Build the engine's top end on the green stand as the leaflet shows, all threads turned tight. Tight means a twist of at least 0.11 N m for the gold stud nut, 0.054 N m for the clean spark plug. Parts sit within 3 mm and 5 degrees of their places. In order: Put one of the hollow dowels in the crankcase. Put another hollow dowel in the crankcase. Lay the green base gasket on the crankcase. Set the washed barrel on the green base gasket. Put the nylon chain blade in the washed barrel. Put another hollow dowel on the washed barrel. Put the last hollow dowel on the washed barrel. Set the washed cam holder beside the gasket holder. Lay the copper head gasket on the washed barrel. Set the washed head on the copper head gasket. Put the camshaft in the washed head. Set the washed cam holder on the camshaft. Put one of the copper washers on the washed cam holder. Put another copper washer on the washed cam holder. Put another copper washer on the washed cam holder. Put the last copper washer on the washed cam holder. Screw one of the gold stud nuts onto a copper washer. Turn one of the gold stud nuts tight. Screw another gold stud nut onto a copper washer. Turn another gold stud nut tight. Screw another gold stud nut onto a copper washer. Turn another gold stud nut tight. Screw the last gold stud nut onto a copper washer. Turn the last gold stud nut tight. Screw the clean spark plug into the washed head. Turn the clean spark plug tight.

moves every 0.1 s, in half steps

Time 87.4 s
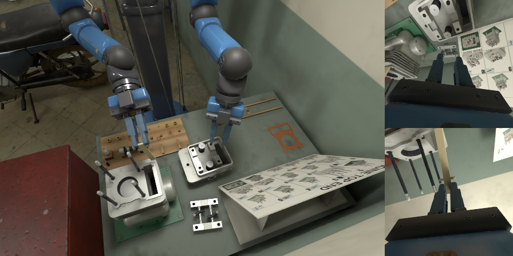C557 R466602301529535411596491528013e398588415 L516628318489591459597500475026e507587419

R495488476482494517500
R497494486488496513500
R499498493
hold
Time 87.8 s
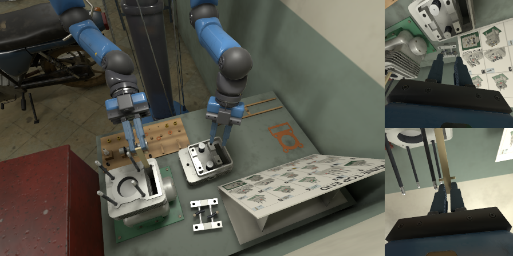C557 R466601298529531409595500531013e399588414 L516628318489591459597500475026e507587419

hold
R498510504
R498522504
R499532502
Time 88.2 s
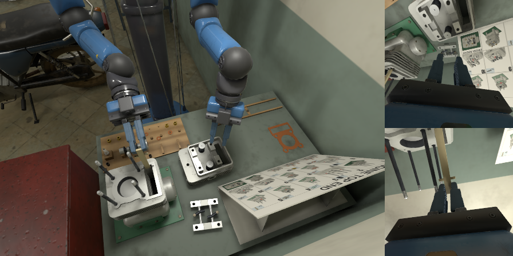C557 R465605298529531409595500531013e399588414 L516628318489591459597500475026e507587419

R499540502
R499556502
R501568503
R501558503
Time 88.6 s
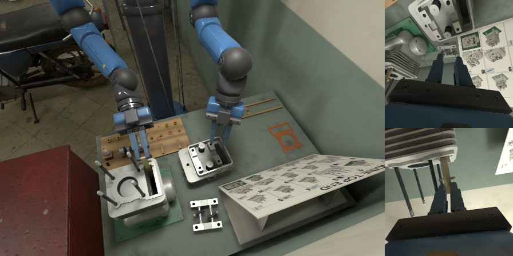C557 R465617298529531409595500531013e399588414 L516628318489591459597500475026e507587419

R499544502498500504500
R499534502500500506500
R498526504499500508500
R499518502
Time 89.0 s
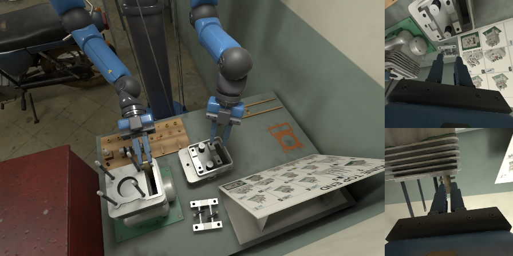C557 R465624299528531409595504531013e400588413 L516628318489591459597500475026e507587419

R500510500
hold
R499502497
R500502496
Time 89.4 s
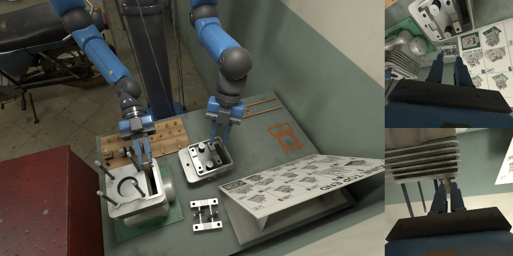C557 R465625299528531409595504531013e400588412 L516628318489591459597500475026e507587419

R502502496
R502500496
R502500496
R503500499
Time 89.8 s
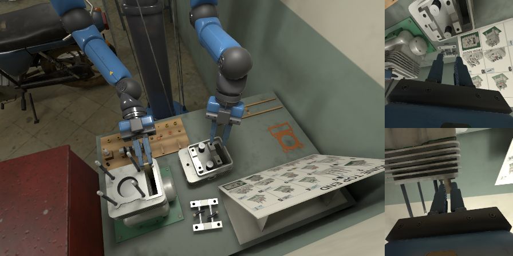C557 R465625298528531409595505531013e400588412 L516628318489591459597500475026e507587419

R506500502
R505500504501500498500
R500500504502500494500
R500502500501498492500
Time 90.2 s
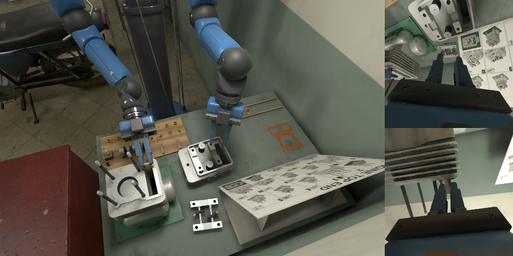C557 R466626298528531409595502530013e400588412 L516628317489591459597500475026e507587419

R501500498500498494500
R500500500
R498504499
R497506501
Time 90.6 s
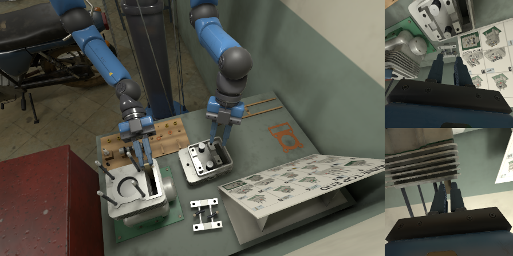C557 R465626298530530409595500531013e400588412 L516628318489591459597500475026e507587419

R499506502
R500504500
hold
hold
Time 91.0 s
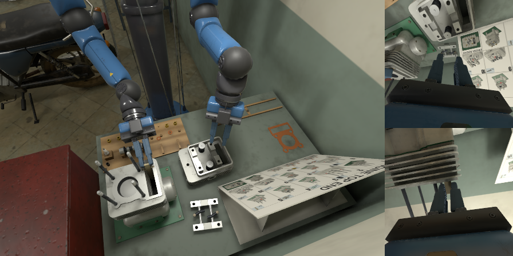C557 R465627298530530409595500531013e400588412 L516628318489591459597500475026e507587419

hold
R500502500502500501510
R500502500502500501507
hold
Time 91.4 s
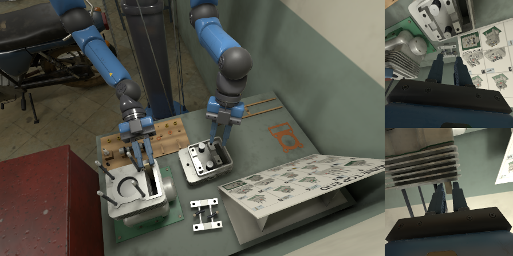C557 R465627298530531410595500531020e400588412 L516628318489591459597500475026e507587419

hold
hold
hold
hold
hold
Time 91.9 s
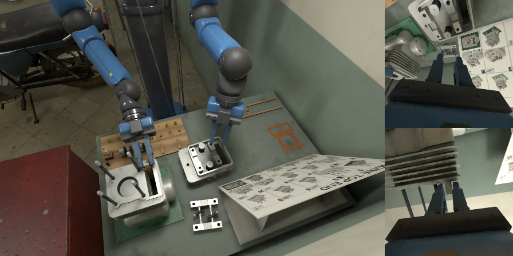C557 R466627298530531410595500531020e400588412 L516628318489591459597500475026e507587419

hold
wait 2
R495496513 L488506504497506501491
R491492529 L470516505494512504500
R482490544504500502500 L448528507490518509500
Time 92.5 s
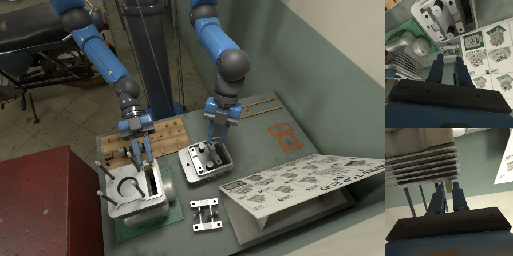C557 R465626301530531410595500531020e398588415 L513630318486590458596501471019e507587421

R474494554509498504500 L429538510487526510500
R466506551517496507500 L419542513485530511500
R461518547524494510500 L415544513484530513500
R459524548527494513500 L417544514484530513500
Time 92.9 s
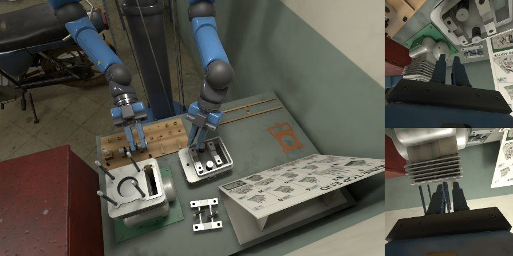C557 R457627312530543415594501534020e391587424 L496639320470583453587504451017e505588427

R455528553529492514500 L417546514483530515500
R454528555530490512500 L417544514483530515500
R456528555530490512500 L416544516484532513500
R456526555531490515500 L414544515484532513500
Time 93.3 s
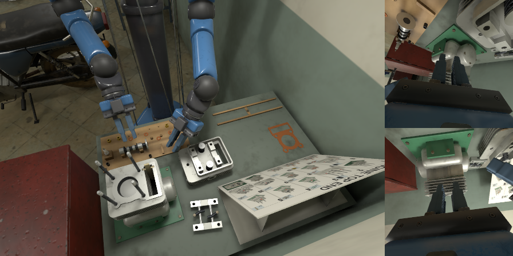C557 R448633323530562427592502540020e387585433 L480648323453574452575505434017e505588429

R454524555531492515500 L416544516484530513500
R452524554531492513500 L419542514484530513500
R454524555531490513500 L423540514485528511500
R457524552529492514500 L442528511488522508500
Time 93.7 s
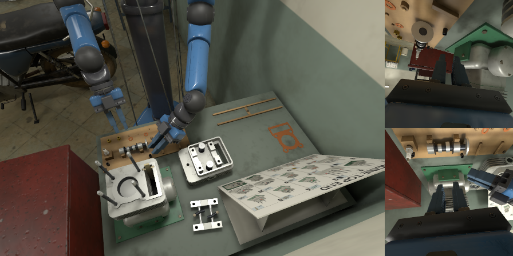C557 R436639337527582449588501548020e387584439 L459659326434562458555502417017e504588423

R459520548525492512500 L465518507493514506500
R468514537520494508500 L481508503496508505500
R479510524513496505500
hold
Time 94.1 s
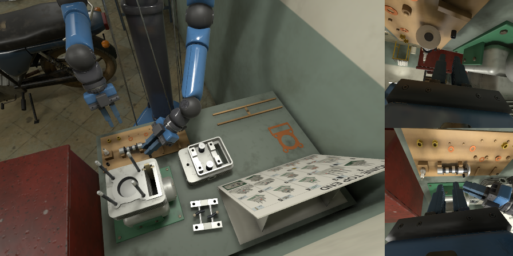C557 R429642345523590463585500552020e389583442 L454661327429559460549500413017e504587420

R497500503502500501500
R500500500
hold
L500502500
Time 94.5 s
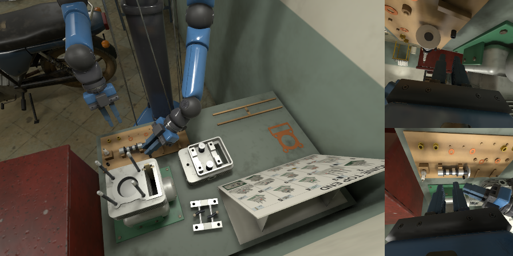C557 R429643345523590464585500552020e389583442 L454661327429559460549500413017e504587420

L500514500
L502528501
L502536501
L502538501
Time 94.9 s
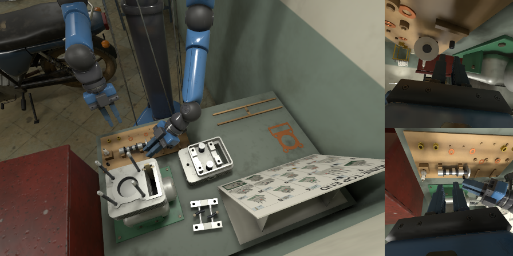C557 R429643345522590464585500552020e389583441 L454668327429558460549500413017e503587416

L501530498
L500522500
hold
L501502503501500498500
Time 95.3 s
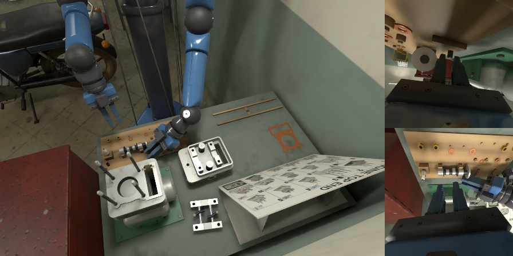C557 R429643345522590464585500552020e389583441 L454672327429558460549500413017e503586412

hold
hold
L500500500500500500483
hold
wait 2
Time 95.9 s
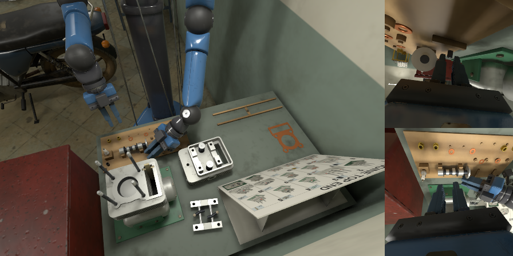C557 R429643345522590464585500552020e389583441 L454672327430559460549500413012e503586412

hold
hold
hold
hold
L500484500
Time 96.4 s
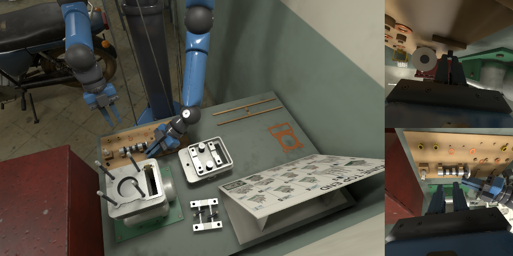C557 R429643345522590464585500552020e389583441 L454671327430559460549500413010e503586412

L500466500
L502456496501502503500
L505446487502502505500
L511430479503506508500
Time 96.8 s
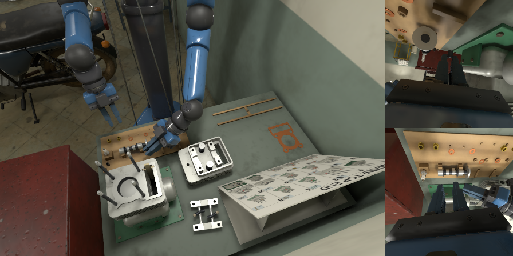C557 R429643345522590464585500552020e389583441 L455660325428558462548502412010e504587417

L515414474505510509500
L517404470504512506500
L518400471503514503500
L519398469502514501500
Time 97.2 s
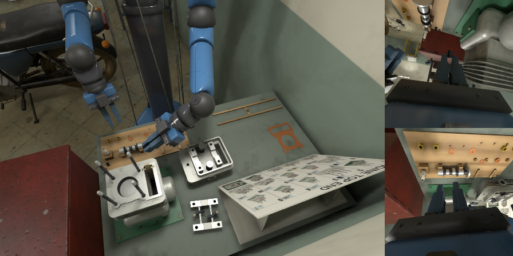C557 R429643345522590464585500552020e389583441 L460639319423556471540506408010e505587415

L521400465503512497500
L520404456502508496500
L521408448498504495500
L520412439497500492500
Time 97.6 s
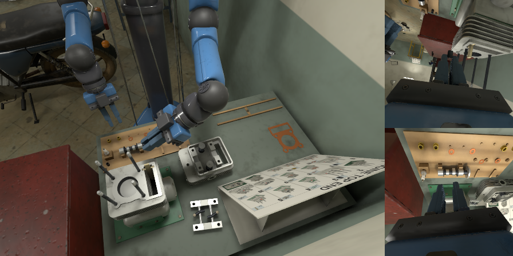C557 R429643345522590464585500552020e389583441 L464617309424559474535505407010e506584405

L517416431496496494500
L514420424495492496500
L507426419494490498500
L496436414496488500500
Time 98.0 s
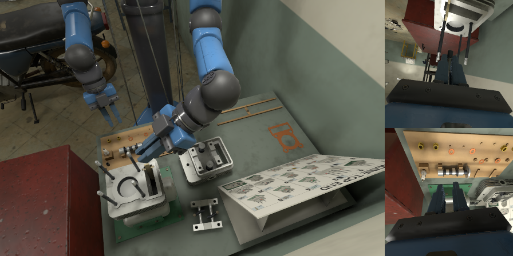C557 R429643345522590464585500552020e389583441 L467600291427560468541501409010e507579391

L485448414495488502500
L479472435497490501500
L477492461499494502500
L485498483
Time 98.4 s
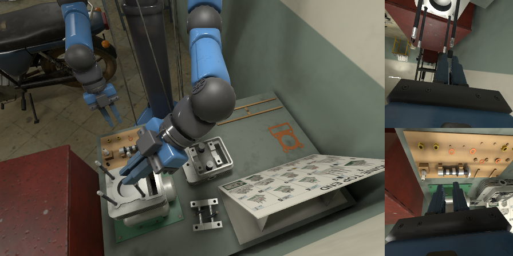C557 R429643345522590464585500552020e389583441 L463595279428559463546500411010e505573380

hold
hold
hold
L500508500
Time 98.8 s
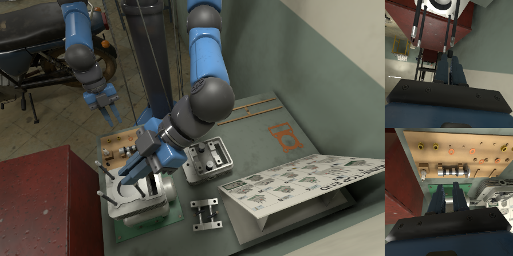C557 R429643345522590464585500552020e389583441 L463595279428559462546500411010e505573380

L500514500
L502514501
L502512501
L499510502
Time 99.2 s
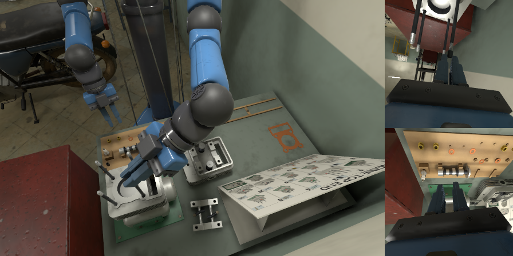C557 R429643345522590464585500552020e389583441 L463598279428559463546500411010e505573380

L499508502
hold
hold
hold
L500516500
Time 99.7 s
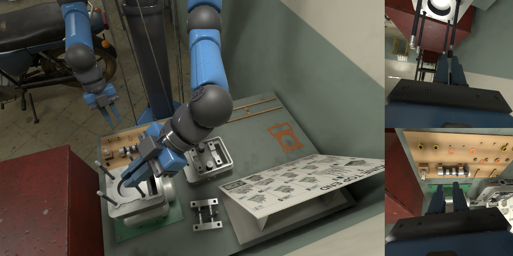C557 R429643345522590464585500552020e389583441 L463599279428559463546500411010e505573380

L500534500
L502550501500498500500
L502562501
L500568500
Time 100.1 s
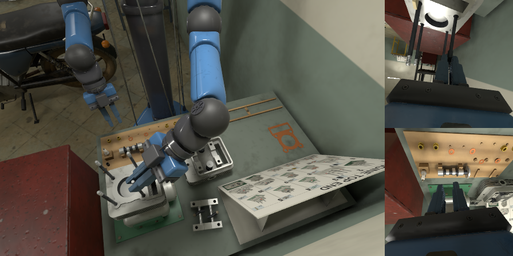C557 R429643345522590464585500552020e389583441 L463608279428559462547500412010e505574381

L500566500
L500556500
L500544500
L500532500
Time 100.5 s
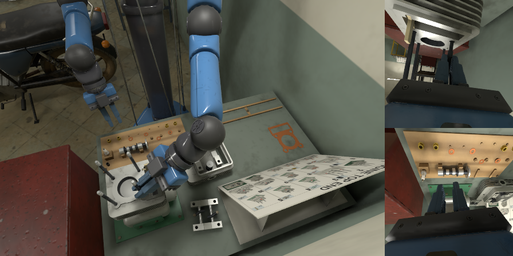C557 R429643345522590464585500552020e389583441 L463623279428559462547500412010e505573379

L500524500
L498514499501492498500
L496508498501488498500
L499502497500506500500
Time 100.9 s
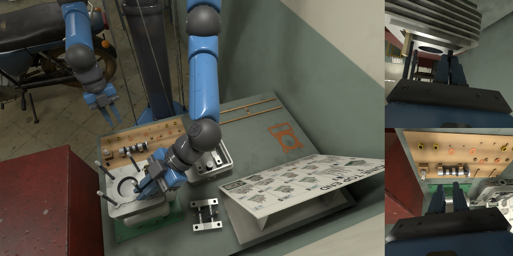C557 R429643345522590464585500552020e389583441 L463626279430559460550500414010e504573380

L503502497499522502500
L504502500500504500500
R499500497 L506502502501482498500
L502500505500496500500
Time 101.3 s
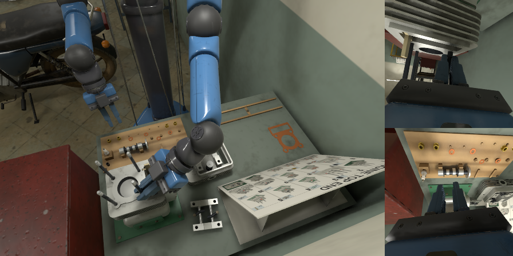C557 R429643345522590464585499552020e389583442 L463627279430559461549500413010e505573380

L497498507500516500500
L495500502500504500500
L496502500500484500500
L497502501500498500500
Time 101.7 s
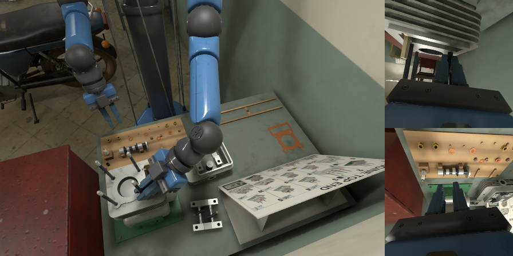C557 R429643345522591464585500552020e389583441 L463627279430559460550500413010e504573380

L499500502500518500500
L502502501502502501500
L501504498502480501500
L500504500500490500500
